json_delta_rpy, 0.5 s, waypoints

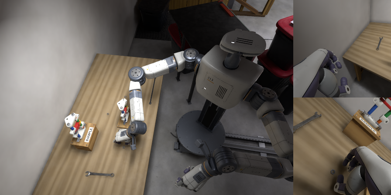R 666 -251 31, 5 2 -100, 63 -78 1, 14, tips 17 27 106, 17 67 108, 7 43 74, -10 40 66, -22 39 60. L 632 138 278, 2 -36 -93, -100 4 -4, 14, tips 17 -26 107, 17 -68 108, 6 -43 74, -10 -40 66, -22 -39 60. Base. Camera 840 169 1157, -39 -40 -83, -68 73 -4

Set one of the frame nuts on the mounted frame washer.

{"right": {"position": {"x": 9.6, "y": 7.4, "z": -33.6}, "thumb": {"thumb_x": -0.1, "thumb_y": 0.1, "thumb_z": 0.0}, "index": {"index_x": 0.0, "index_y": 0.0, "index_z": -0.1}, "middle": {"middle_x": 0.0, "middle_y": 0.0, "middle_z": 0.1}, "ring": {"ring_x": 0.0, "ring_y": -0.1, "ring_z": 0.0}, "little": {"little_x": 0.2, "little_y": 0.0, "little_z": 0.1}}, "left": {"position": {"x": 0.2, "y": 0.1, "z": -0.2}, "thumb": {"thumb_x": -0.2, "thumb_y": 0.4, "thumb_z": -0.2}, "index": {"index_x": 0.0, "index_y": -0.1, "index_z": -0.3}, "middle": {"middle_x": 0.0, "middle_y": -0.1, "middle_z": 0.1}, "ring": {"ring_x": -0.1, "ring_y": 0.1, "ring_z": 0.0}, "little": {"little_x": 0.3, "little_y": 0.0, "little_z": 0.0}}}
